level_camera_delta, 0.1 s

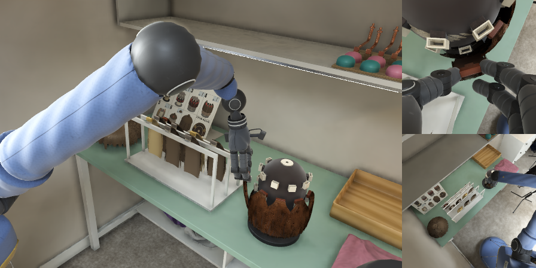R 183 617 885, 25 97 -7, -36 3 -93, 19, tips 0 -22 176, 15 24 178, -15 16 176. Base. Camera 850, 2 47 88, 100 -5 0

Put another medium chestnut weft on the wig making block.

R509500500500500497485t500505498i500490497m500500500 B500500500
